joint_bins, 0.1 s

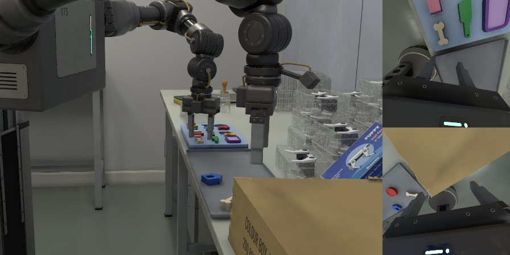R joints 110 22 -114 87 -75 19 154, 582 -206 204, 0 0 -100, 0 -100 0, 110. L joints 100 72 -122 129 -71 -11 45, 342 438 65, 0 0 -100, 99 -15 0, 51. Torso joints 686. Camera 656 -1138 452, -21 95 -22, 98 22 2

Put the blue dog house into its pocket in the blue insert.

129 128 128 128 128 128 128 255 127 110 129 130 130 128 132 119 127
